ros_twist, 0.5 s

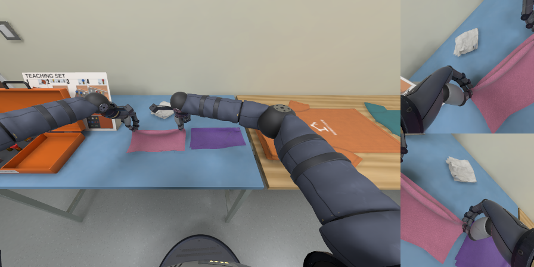R 626 68 62, -11 0 -99, 99 8 -11, 0, tips 16 42 122, 23 57 124, 6 57 123, -10 43 56, -22 42 51. L 633 306 62, -11 0 -99, -98 19 11, 0, tips 16 -42 122, 23 -57 125, 6 -56 124, -11 -43 56, -22 -42 51. Base. Head -3 46. Camera 131 -4 531, 70 -4 -72, -5 -100 0

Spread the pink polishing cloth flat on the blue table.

right_twist: {linear: {x: 0.067, y: -0.003, z: -0.067}, angular: {x: 0.00, y: 0.00, z: 0.00}}
right_gripper: {position: 0.000}
right_thumb: {thumb_x: 0.000, thumb_y: 0.000, thumb_z: 0.000}
right_index: {index_x: 0.000, index_y: 0.000, index_z: 0.000}
right_middle: {middle_x: 0.000, middle_y: 0.000, middle_z: 0.000}
right_ring: {ring_x: 0.000, ring_y: 0.000, ring_z: 0.000}
right_little: {little_x: 0.000, little_y: 0.000, little_z: 0.000}
left_twist: {linear: {x: 0.065, y: -0.003, z: -0.065}, angular: {x: 0.00, y: 0.00, z: 0.00}}
left_gripper: {position: 0.000}
left_thumb: {thumb_x: 0.000, thumb_y: 0.000, thumb_z: 0.000}
left_index: {index_x: 0.000, index_y: 0.000, index_z: 0.000}
left_middle: {middle_x: 0.000, middle_y: 0.000, middle_z: 0.000}
left_ring: {ring_x: 0.000, ring_y: 0.000, ring_z: 0.000}
left_little: {little_x: 0.000, little_y: 0.000, little_z: 0.000}
cmd_vel: {linear: {x: 0.000, y: 0.000}, angular: {z: 0.000}}
head: {pan: 0.00, tilt: 0.00}
